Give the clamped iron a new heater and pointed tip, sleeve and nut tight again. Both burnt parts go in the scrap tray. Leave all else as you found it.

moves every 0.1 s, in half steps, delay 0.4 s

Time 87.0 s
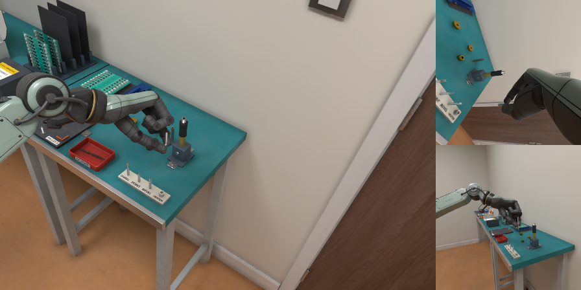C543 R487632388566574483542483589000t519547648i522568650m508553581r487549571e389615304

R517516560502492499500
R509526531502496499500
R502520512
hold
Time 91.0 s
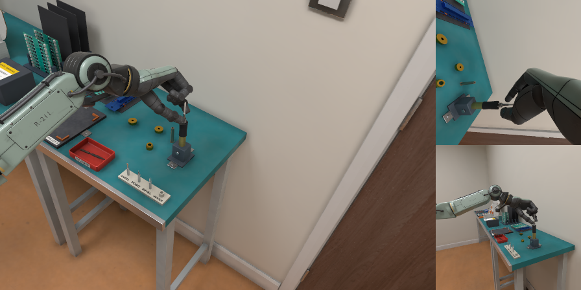C543 R494636417568573492529483594006t519538649i521575650m508552589r487548580e402613323

R451534420500522500500
R460542414500524500500
R464550419498522501500
R474568443498516501500
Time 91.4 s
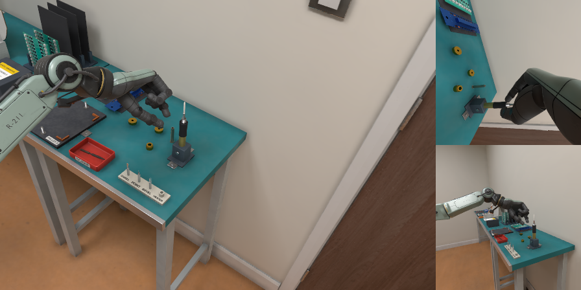C543 R481639413567573488536483592006t519538649i521575650m508552590r487549580e396615317

R486584471
R494580489498504501500
R499562496
R500544500500500500500
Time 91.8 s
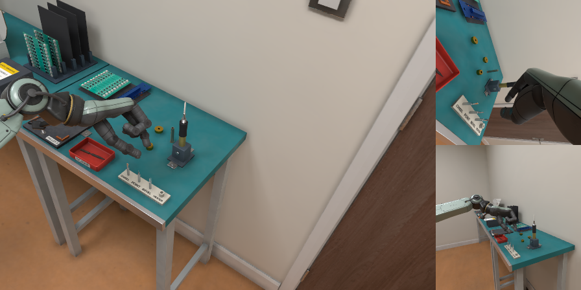C543 R472649394564573477550483585006t519538649i521575650m508552590r487549580e389615302

R500534500
R500520500
R500508500
hold
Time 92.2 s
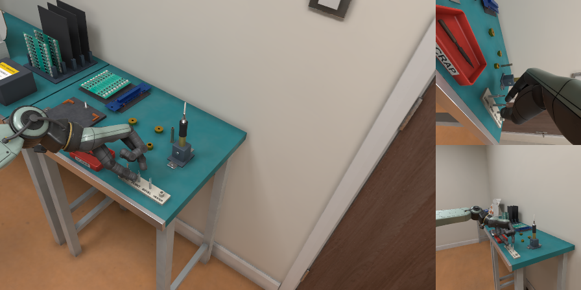C543 R471665392563573475552483584006t519538649i521575650m508552590r487549580e388615300

hold
Rt500502500i500499500
Rt500505500i500495500
Rt500506500
Rt500506500i501494500
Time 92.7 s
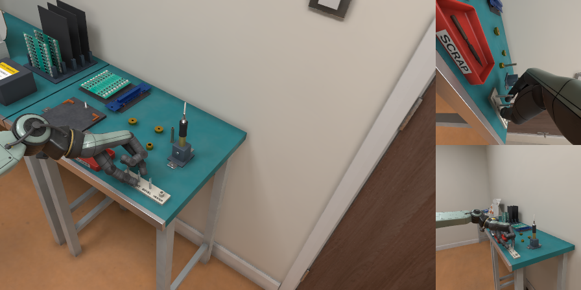C543 R471668392564573475552483584006t519538649i521575650m508552590r487549580e388615300

Rt500505500i501494500
Rt500505500i501494500
Rt500501499i500498499
Rt501505498i501495498m500500498r500500499
R500500500t501506498m500500496r500500496
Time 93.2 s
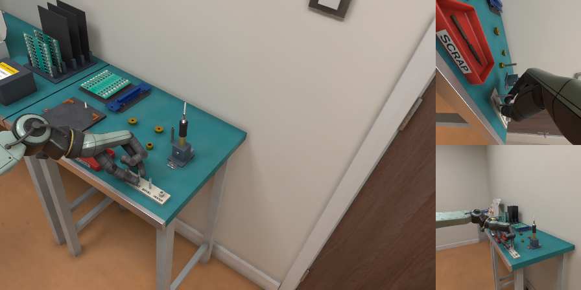C543 R471668392563573475552483584000t519544649i521570650m508552590r487549580e388615300

R500488500i501495498
R500474500m500500496r500500496
R500458500m500500496r500500497
R500444500m500500496r500500497
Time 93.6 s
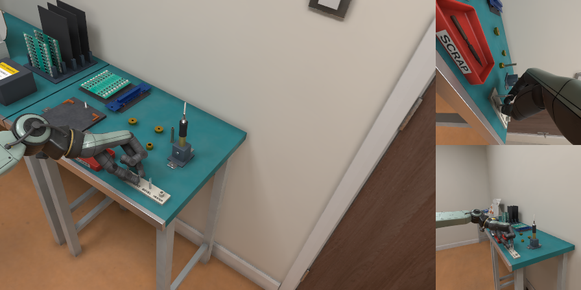C543 R471668392563573475552483584000t519545649i522567650m508552589r487549579e388615300

R500426500500498500500
R500410500500496500500m500500497r500501498
R500400500500494500500
R500398500500494500500
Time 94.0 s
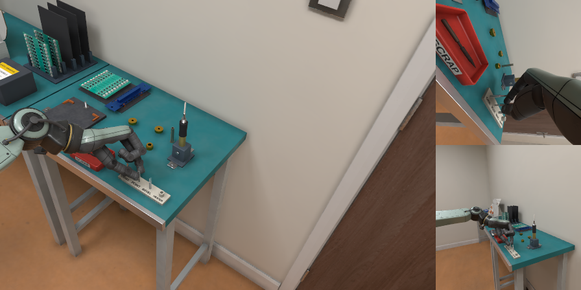C543 R471663392564573476552483584000t519546649i522567650m508553584r487549575e388615299

R506400506500492500500
R515402514499490498500
R529414528497490499500
R544430546498488501500
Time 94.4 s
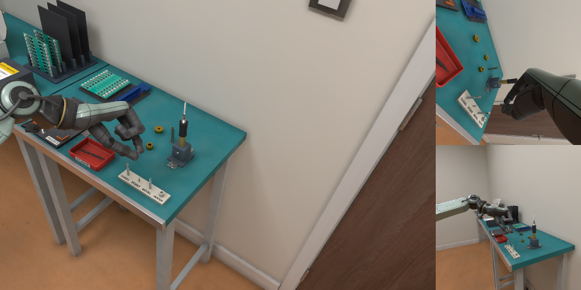C543 R470644392564573478549483585000t519546649i522567650m508553580r487549572e387615299

R559452560500486500500
R566474568500486500500
R567490570502488499500
R566500568502488499500
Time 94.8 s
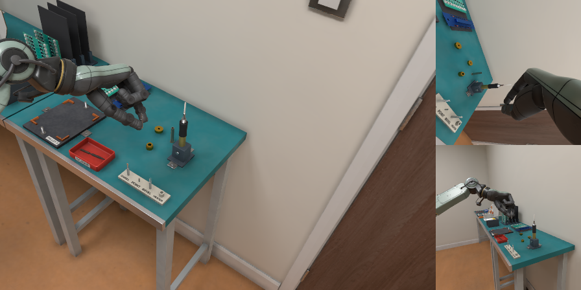C543 R474623395566573482543483589000t519546649i522567650m508553580r487550572e390615306

R547514549502490499500
R526526527502494499500
R510524511
hold
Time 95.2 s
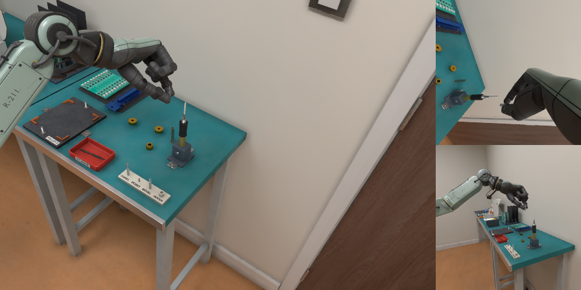C543 R488615410567573489534483593000t519546649i522567650m508553580r487550572e401614322

hold
hold
R499510498
R499516498
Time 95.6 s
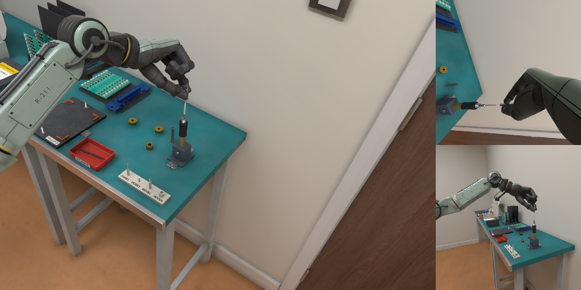C543 R495619418568573492529483594000t519546649i522567650m508553580r487550572e405612327

R500516500
R500512500
R500508500
hold
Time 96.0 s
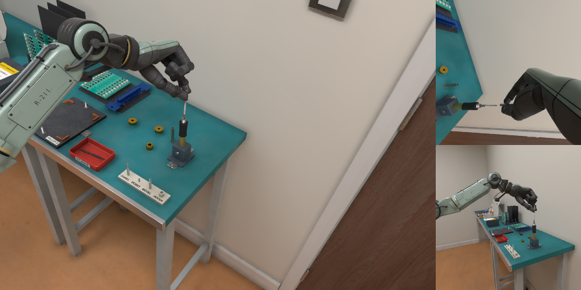C543 R495620418568573493529483594000t519546649i522567650m508553580r487550572e405612327

hold
hold
R500510500
R500520500
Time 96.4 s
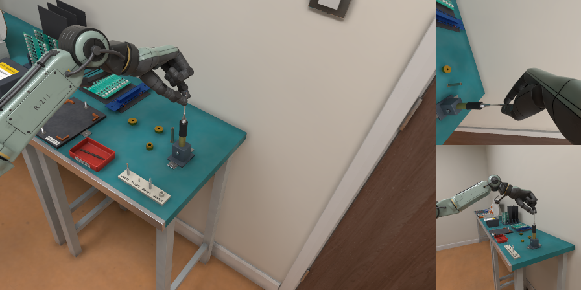C543 R495623417568573493529483594000t519546649i522567650m508553580r487550572e404613326

R500524500
R500522500i500497499
Rt500501500i500499500
R499504498t500499500i500501500
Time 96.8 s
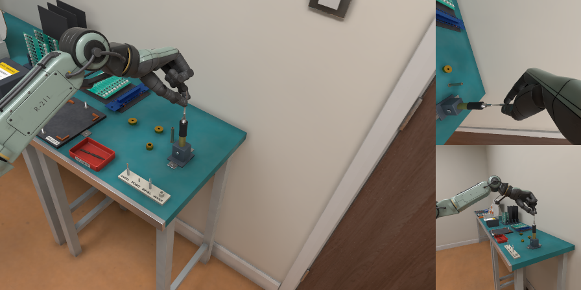C543 R495625418568573493529483594000t519546649i522567650m508553580r487550572e404613326

hold
R500500500t500499500i500501500
Rt500499500i500501500
Rt500497500i499503500
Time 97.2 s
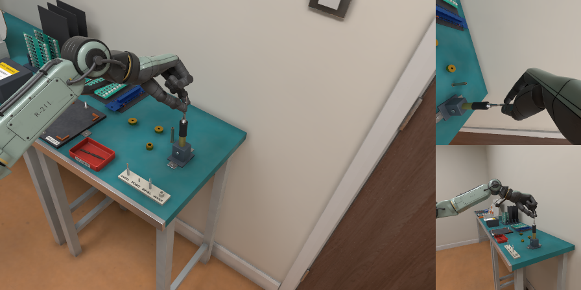C543 R495628418568573493529483594000t519546649i522568650m508553580r487550572e403613325

Rt500493500i499506500m500500503r500499502
Rm500498504r500499505
Rm500498505r500499506
Rm500499504r500500505
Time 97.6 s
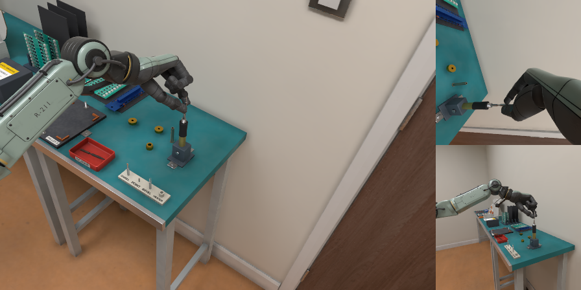C543 R495628418568573493529483594000t519544649i522569650m508553580r487550572e403613324

Rr500500503
Rm500500503r500500502
Rm500501502
Rm500501502
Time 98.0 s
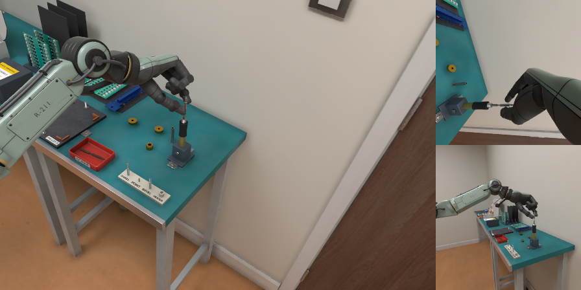C543 R495628418568573493529483594006t519538649i521574650m508551585r487548577e403613324

Rm500501502
Rm500501502
R498500501
R483500506t501499500i500501500
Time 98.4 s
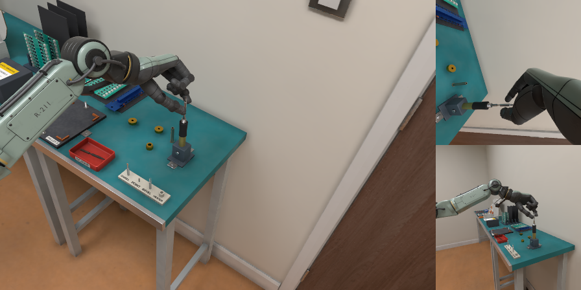C543 R495628418568573493529483594006t519537649i521575650m508551588r487548579e403613324

R464500512
R452512532498500501500
R451528553
R463548564496500501500
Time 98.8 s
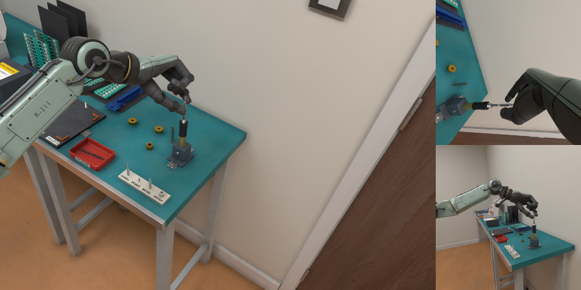C543 R494628418568573493529483594007t519537649i521575650m508552590r487548579e403613324

R477566563
R490578546498498501500
R496584525498498501500
R497570510
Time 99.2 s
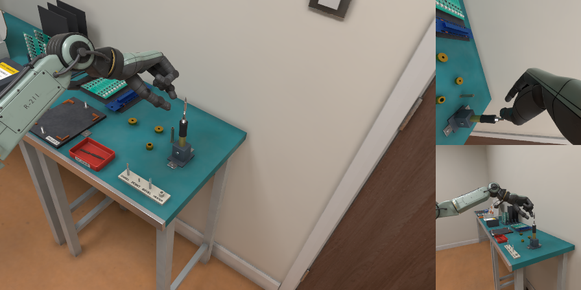C543 R484633426568573492529484594008t520537649i521575650m508552590r487548579e401613326

R498552501
R499530498
hold
hold
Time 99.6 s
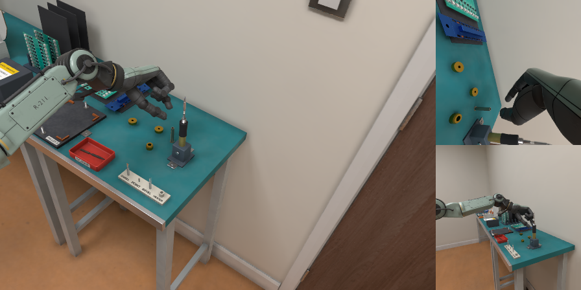C543 R482650435567573490529487595008t520537649i521576650m508552590r487548579e403611332

hold
R508518497
R513536495
R517542494
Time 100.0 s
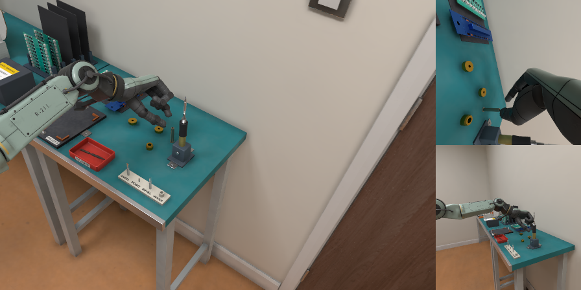C543 R482655435567573490529486595008t520537649i521575650m508552590r487548579e402611332

R518538496
R515530495
R513520495
R508512497
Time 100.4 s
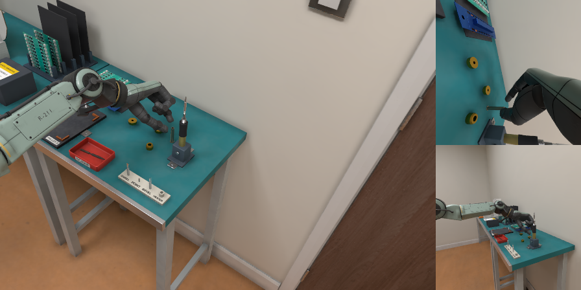C543 R484660434567574490529486595008t520537649i521576650m508552590r487548579e403611332

hold
hold
hold
R498498501
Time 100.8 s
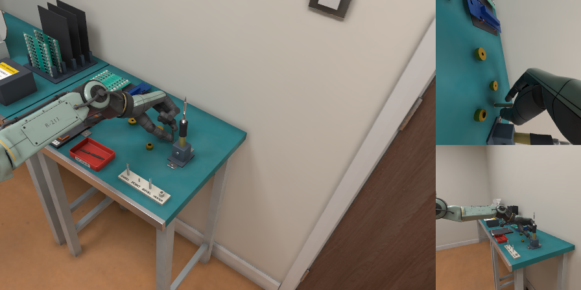C543 R487666433567573490529486595008t520537649i521575650m508552590r487548579e404611333

Rt500503500i500498500
Rt499506500i500495500
Ri500495500
Rt500506500i501494500
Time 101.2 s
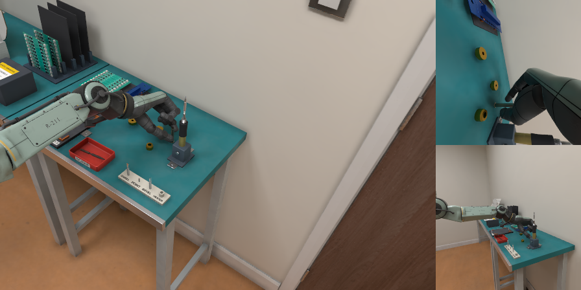C543 R487667433567573490529486595008t520537649i521575650m508552590r487548579e405611333

Rt500506500i500494500
Rt500506500i500494500
Rt500502499i500497499
Rt501506497i501494497m500500498r500500498
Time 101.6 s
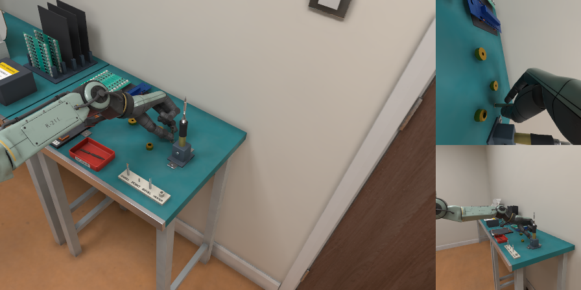C543 R487666433567574490529486595001t519542649i521571650m508552590r487548579e405611333

R501498502t502508496i502492496m500499496r500500496
R501486502
R500470500t501509498i501492498m500500496r500500496
R499454498t501508498m500500496r500500497
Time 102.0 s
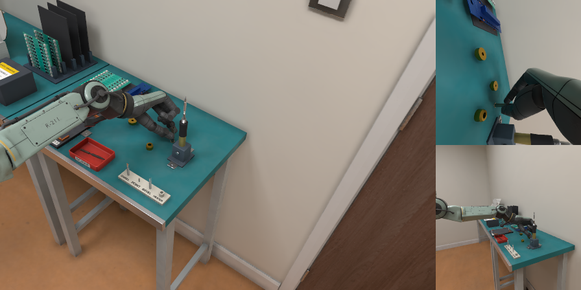C543 R487666433567573490529486595000t519544649i521568651m508552590r487548579e405611333

R500440500m500500496r500500497
R500420500m500500496r500501497
R500404500
R500398500m500500496r500501497
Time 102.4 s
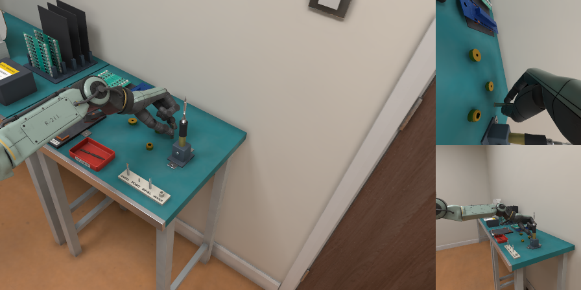C543 R487662433567574490529486595000t519545648i522568650m508552585r487548575e404611333

R500398500
R502396499m500500497r500501497
R505396496
R511402482m500501498r499501498
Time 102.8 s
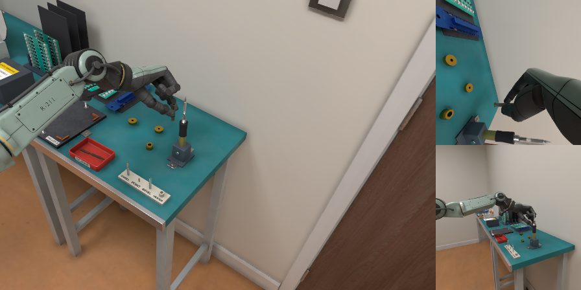C543 R487643433567574491528486595000t519545649i522568650m508552580r487549571e404611332

R518408466
R528432446
R536460433
R528496446
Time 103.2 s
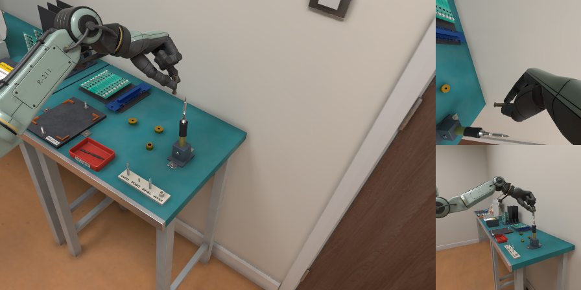C543 R488620432567574491528486595000t519545649i522568650m508552577r487550568e406610336

R515522471
R507520489
R501508497
hold
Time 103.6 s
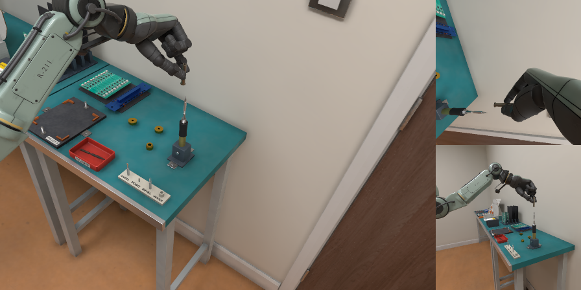C543 R494608420567574491528486595000t519545649i522568650m508553576r486551567e409610335

hold
R499508498
R501518497
R501520497
